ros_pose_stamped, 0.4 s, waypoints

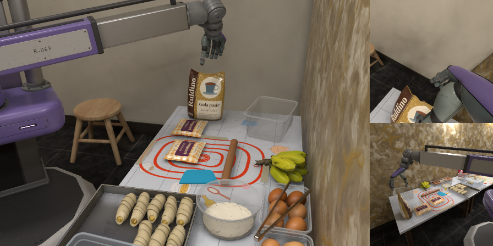R 44 766 239, -15 -14 -98, -67 74 0, 76, tips 15 2 122, 21 93 122, 4 93 123, -12 94 120, -28 93 103. Camera 1119 85 589, -79 43 -44, 49 87 -3
pose: {position: {x: 0.0441, y: 0.7658, z: 0.2395}, orientation: {x: 0.356, y: -0.929, z: 0.037, w: 0.096}}
gripper: {position: 0.0760}
thumb: {thumb_x: 0.0152, thumb_y: 0.0021, thumb_z: 0.1221}
index: {index_x: 0.0213, index_y: 0.0928, index_z: 0.1221}
middle: {middle_x: 0.0040, middle_y: 0.0933, middle_z: 0.1230}
ring: {ring_x: -0.0125, ring_y: 0.0939, ring_z: 0.1197}
little: {little_x: -0.0283, little_y: 0.0928, little_z: 0.1028}

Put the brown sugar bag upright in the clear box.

pose: {position: {x: 0.0433, y: 0.7661, z: 0.1787}, orientation: {x: 0.356, y: -0.929, z: 0.037, w: 0.096}}
gripper: {position: 0.0633}
thumb: {thumb_x: 0.0153, thumb_y: 0.0152, thumb_z: 0.1221}
index: {index_x: 0.0213, index_y: 0.0863, index_z: 0.1232}
middle: {middle_x: 0.0040, middle_y: 0.0902, middle_z: 0.1230}
ring: {ring_x: -0.0124, ring_y: 0.0883, ring_z: 0.1196}
little: {little_x: -0.0273, little_y: 0.0896, little_z: 0.1039}
